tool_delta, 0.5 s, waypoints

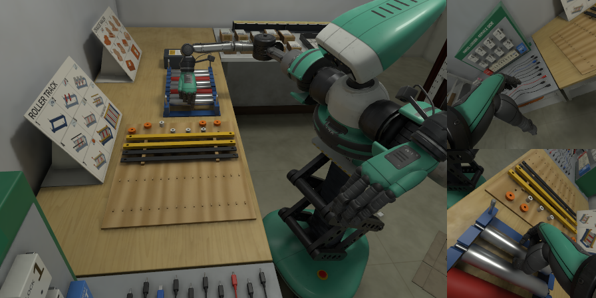R -112 669 1168, -2 98 19, 10 20 -98, 21, tips 15 22 124, 15 72 125, 6 43 70, -10 41 62, -22 40 56. L 275 408 370, 0 100 0, 96 0 28, 96, tips 15 12 123, 21 -106 124, 4 -106 125, -13 -107 122, -28 -104 102. Base. Camera 710, 3 62 78, 100 -4 0

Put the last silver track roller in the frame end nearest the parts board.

R500502494500500500508t500492501i500501500m500501504r500500504l500500504 L500500500 B500500500
